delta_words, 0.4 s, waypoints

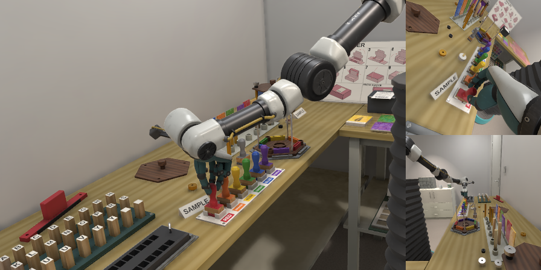R -25 463 959, -1 100 0, 55 0 83, 14, tips 13 31 123, 23 60 125, 6 61 125, -10 43 56, -22 42 51. Base. Camera 546, -3 32 95, 99 10 0

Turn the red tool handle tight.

R right 2 down 3 near 1 cw 4 close 14t505521493i498489496m499487495r500500500l500500500 B500500500
